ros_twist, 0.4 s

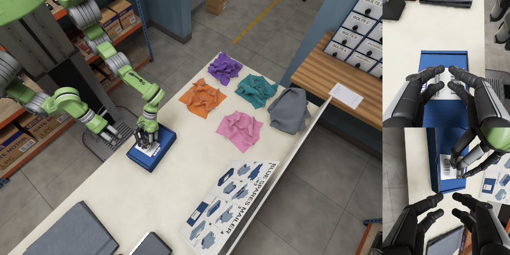R 478 -96 963, 55 7 -83, 83 10 55, 16, tips 19 -12 146, 18 20 147, -18 19 147, -18 -13 147. L 560 -19 908, 10 -56 -82, -99 -11 -4, 6, tips 19 11 146, 18 -11 147, -18 -11 146, -18 11 147. Base. Camera 980 -160 1806, -30 34 -89, 78 63 -2

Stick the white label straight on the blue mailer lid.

right_twist: {linear: {x: -0.001, y: 0.000, z: 0.000}, angular: {x: 0.00, y: 0.00, z: 0.00}}
right_gripper: {position: 0.016}
right_thumb: {thumb_x: 0.000, thumb_y: 0.000, thumb_z: 0.000}
right_index: {index_x: 0.000, index_y: 0.000, index_z: 0.000}
right_middle: {middle_x: 0.000, middle_y: 0.000, middle_z: 0.000}
right_ring: {ring_x: 0.000, ring_y: 0.000, ring_z: 0.000}
left_twist: {linear: {x: 0.039, y: 0.004, z: -0.043}, angular: {x: 0.00, y: 0.01, z: 0.00}}
left_gripper: {position: 0.006}
left_thumb: {thumb_x: 0.000, thumb_y: 0.000, thumb_z: 0.000}
left_index: {index_x: 0.000, index_y: 0.000, index_z: 0.000}
left_middle: {middle_x: 0.000, middle_y: 0.000, middle_z: 0.000}
left_ring: {ring_x: 0.000, ring_y: 0.000, ring_z: 0.000}
cmd_vel: {linear: {x: 0.000, y: 0.000}, angular: {z: 0.000}}
